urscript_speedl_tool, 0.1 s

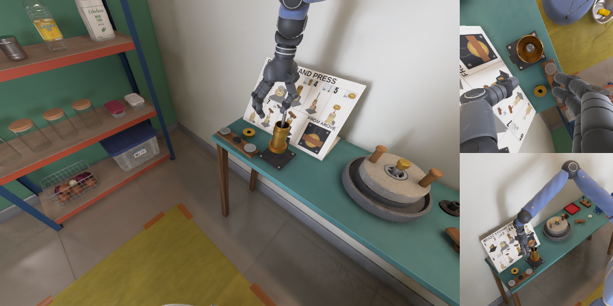R 150 378 596, -6 100 -6, -96 -8 -27, 67, tips 0 -46 177, 15 44 178, -15 44 178. Camera 571, -1 71 71, 100 1 0

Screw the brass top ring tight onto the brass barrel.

speedl(in_tool([-0.108, 0.010, 0.105, 0.10, 0.10, -1.67]), a=5)
rq_move(141)
set_thumb([0.000, 0.000, 0.000])
set_index([0.000, 0.000, 0.000])
set_middle([0.000, 0.000, 0.000])
